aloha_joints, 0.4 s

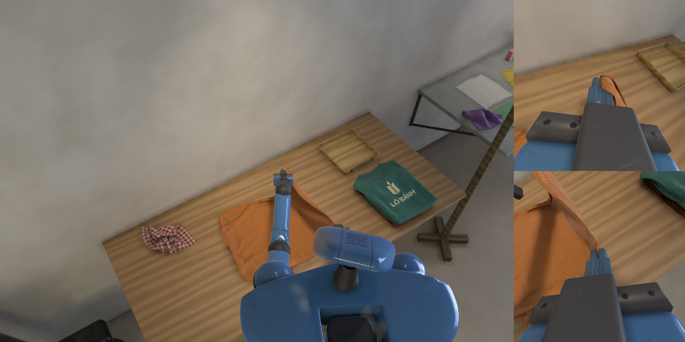R joints -22 1 135 -14 -90 13, 516 -98 999, 74 3 -67, 5 -100 0, 3. L joints -8 46 51 -4 -34 5, 881 110 995, 89 -9 -44, -10 -100 0, 2. Torso joints 647. Base. Camera -559 261 2741, 64 -1 -77, -5 -100 -3
[-0.142, 0.811, 0.896, -0.076, -0.595, 0.084, 0.02, -0.386, 0.017, 2.348, -0.251, -1.563, 0.235, 0.03, 0.647, 0.000, 0.000, 0.000]

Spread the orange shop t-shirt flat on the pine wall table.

[-0.143, 0.851, 0.698, -0.063, -0.618, 0.078, 0.00, -0.368, 0.001, 2.210, -0.188, -1.627, 0.261, 0.00, 0.647, 0.000, 0.000, 0.000]
